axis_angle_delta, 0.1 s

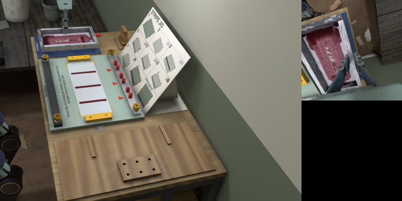R 442 424 52, 0 0 -100, -1 100 0, 15. Base. Camera 251 -1200 943, 31 71 -63, 94 -31 12

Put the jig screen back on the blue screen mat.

position: 0.0 -0.1 -0.8; rotation: -0.74 -0.67 -0.05 0.2; gripper: 0.0
base: 0.0 0.0 0.0
